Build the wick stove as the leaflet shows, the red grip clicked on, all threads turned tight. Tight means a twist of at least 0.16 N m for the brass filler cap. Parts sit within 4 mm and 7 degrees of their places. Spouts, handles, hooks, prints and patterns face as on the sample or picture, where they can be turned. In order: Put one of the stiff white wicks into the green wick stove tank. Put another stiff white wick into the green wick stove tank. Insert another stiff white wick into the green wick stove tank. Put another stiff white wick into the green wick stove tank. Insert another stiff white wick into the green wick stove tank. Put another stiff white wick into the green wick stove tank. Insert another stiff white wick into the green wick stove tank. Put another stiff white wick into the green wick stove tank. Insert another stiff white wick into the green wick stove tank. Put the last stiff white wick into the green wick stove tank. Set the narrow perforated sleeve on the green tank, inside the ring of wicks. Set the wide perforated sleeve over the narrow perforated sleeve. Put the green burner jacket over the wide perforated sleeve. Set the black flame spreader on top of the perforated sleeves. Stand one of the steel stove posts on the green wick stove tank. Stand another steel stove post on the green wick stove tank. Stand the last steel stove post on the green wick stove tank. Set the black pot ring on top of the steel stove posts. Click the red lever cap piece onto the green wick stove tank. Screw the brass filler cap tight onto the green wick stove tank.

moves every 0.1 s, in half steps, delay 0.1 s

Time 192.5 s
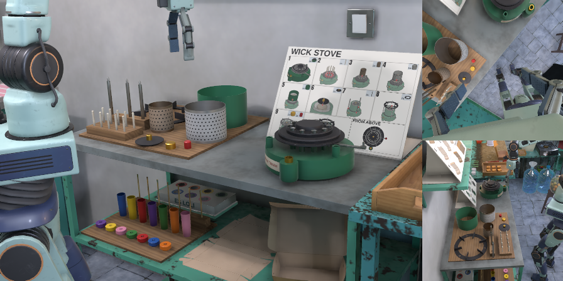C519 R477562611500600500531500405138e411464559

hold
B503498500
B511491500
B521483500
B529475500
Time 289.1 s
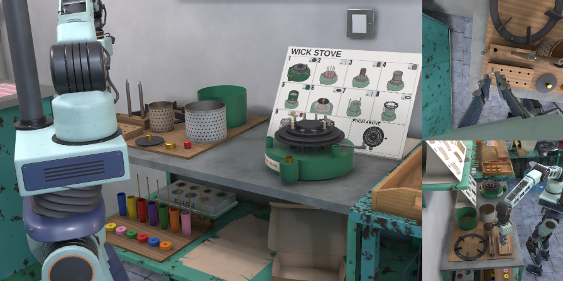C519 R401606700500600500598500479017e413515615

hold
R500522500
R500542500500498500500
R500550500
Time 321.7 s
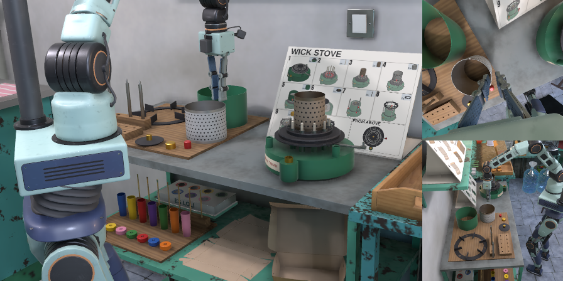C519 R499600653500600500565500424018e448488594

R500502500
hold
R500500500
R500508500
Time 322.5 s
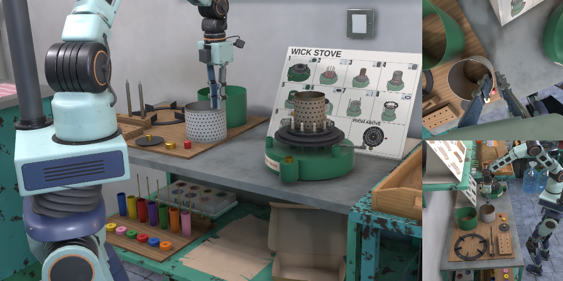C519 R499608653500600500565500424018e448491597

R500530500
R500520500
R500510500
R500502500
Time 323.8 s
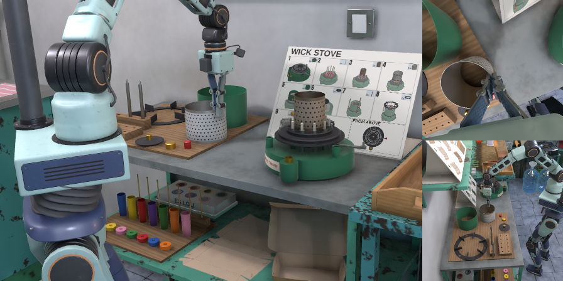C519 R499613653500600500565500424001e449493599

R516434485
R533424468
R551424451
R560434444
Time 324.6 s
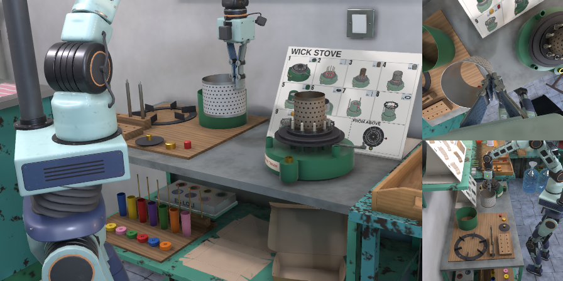C519 R517585636500600500565500424001e455481582

R561442442e518492478
R563442441e522494477
R565444440500500500500e525496477
R565444440
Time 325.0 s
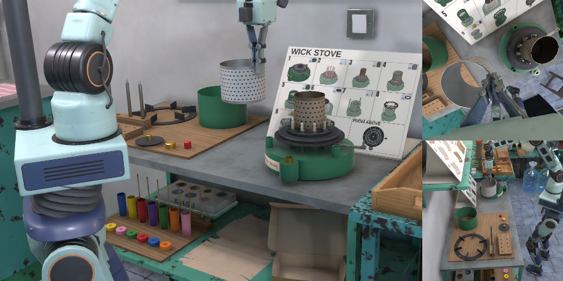C519 R529574625500600500565500424001e458480579

R566446439
R566452436
R570460433
R571466432
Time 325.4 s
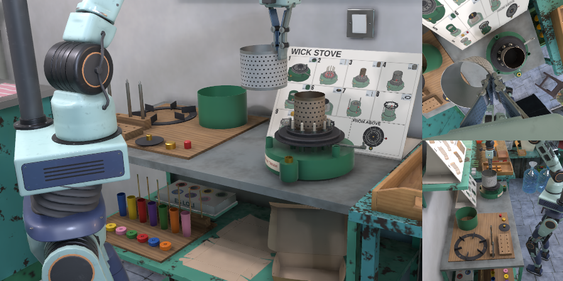C519 R546562609499600500565500424001e467481573

R571470432
R573474431
R571496435
R561530442
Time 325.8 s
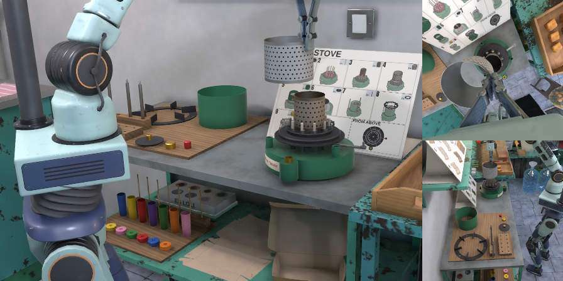C519 R559556596499600500565501424001e475484570

R544562459
R520582481502500499500e516518507
R505580496
R498560501
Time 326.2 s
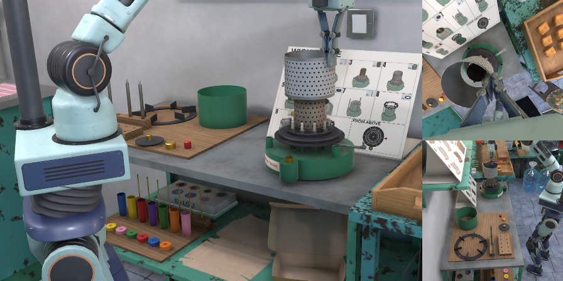C519 R569568587499600501565501424001e483490569

R498534501
hold
R500502500
hold
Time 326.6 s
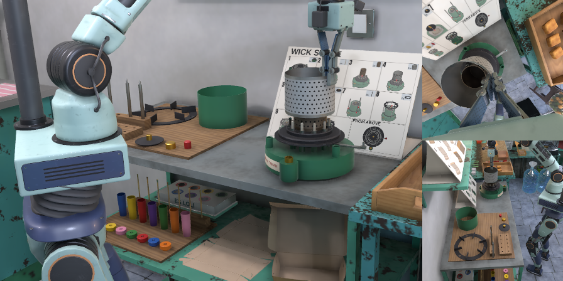C519 R569577587499600501565501424001e484491570

hold
R497518500
R497538500
R498542501
R500532500
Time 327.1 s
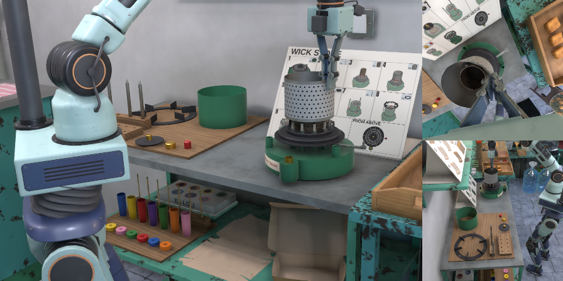C519 R569582587499600501565501424001e484492571

R500522500
R499516498
R500514500
R500514500
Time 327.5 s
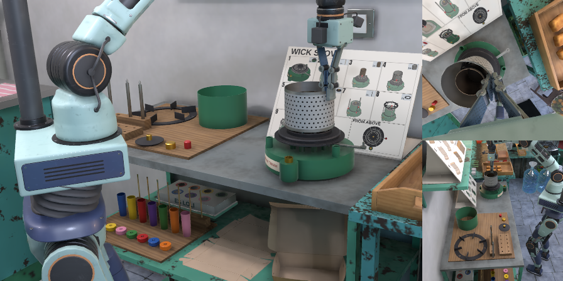C519 R569587587499600501565501424001e485493571

R500514500
R500514500
hold
R500502500500500500500
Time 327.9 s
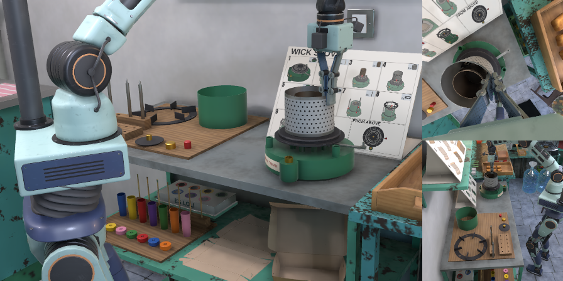C519 R569590587499600501565501424001e486494572

hold
hold
R500500500499500498510
R500500500499500498504
R499484498
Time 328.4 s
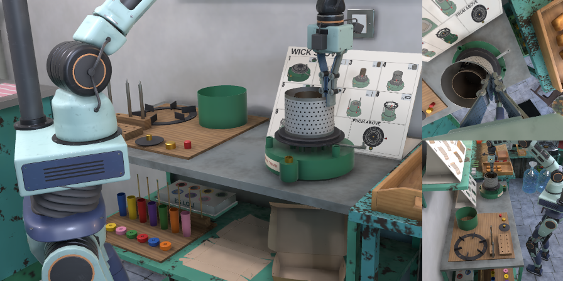C519 R569590587500600500565500424002e486494572

R499456498
R498426501
R496406508
R486416527501502502508
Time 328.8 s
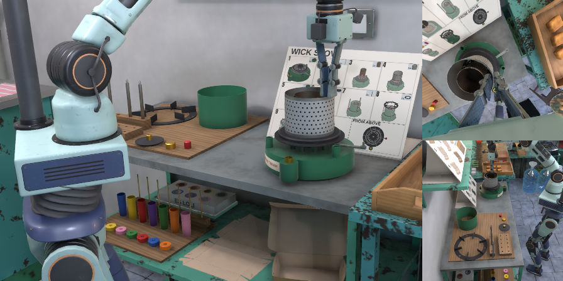C519 R569581587500600500565500424010e484491570

R467446555501506502500
R452484577498510501500e465492533
R448512588500510500500e464496542
R447528590500510500500
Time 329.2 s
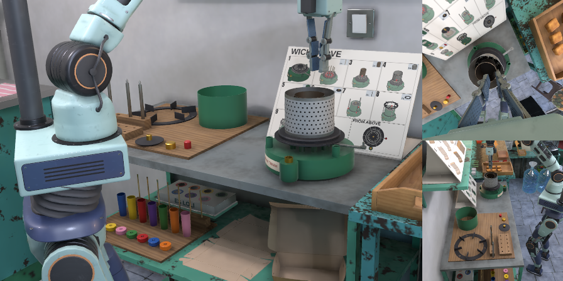C519 R561569600500600500561500421018e476488575

R447532587500510500500
R448530588500510500500
R447530590501510502500
R448530588501510502500
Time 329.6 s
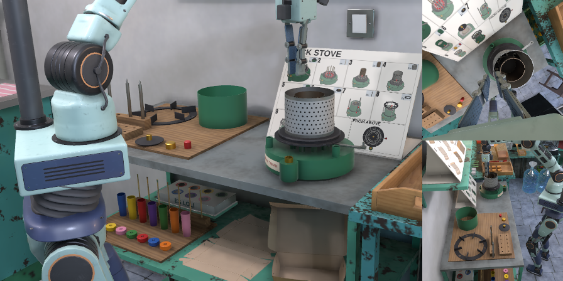C519 R551575617500600500556500417018e471488581

R448530586501510502500
R447530590500510500500
R448530588500510500500
R448530588500510500500e477530545
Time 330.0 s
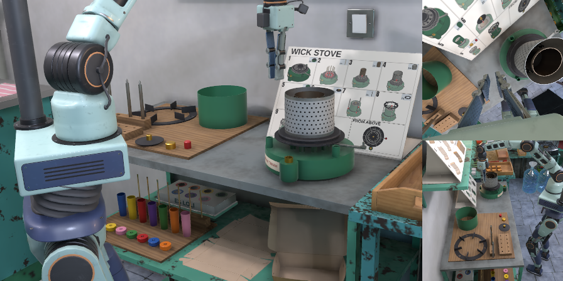C519 R538583638500600500549500413018e466493591

R448530588501510502500e477532545
R448528588501510502500
R448530588500510500500
R448530586502510499500
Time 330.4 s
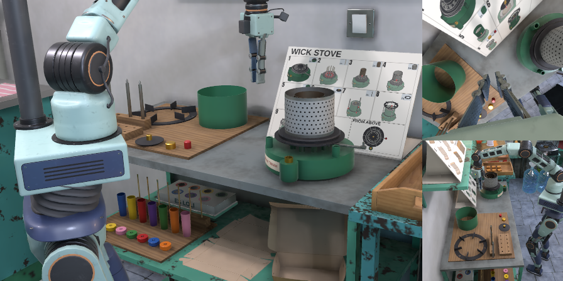C519 R526589657499600499542500409018e462501601

R447530590502510499500
R450528587500510500500
R450528584501508502500
R456526572503506500500
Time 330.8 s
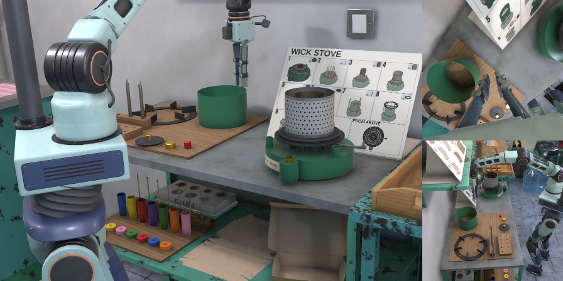C519 R516595673499600499535499406018e460510607

R466518553502506499500
R482510532
R494506515
R500502503501500502500
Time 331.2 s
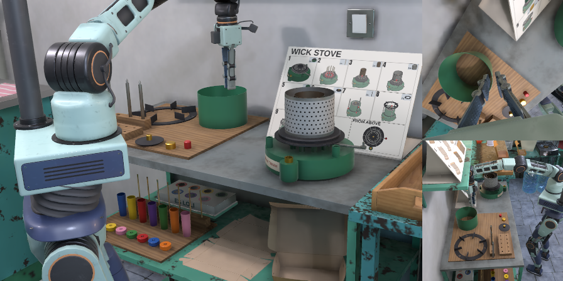C519 R508599686500600499531500405018e460521613

hold
R502498499
R502508499
R502524499
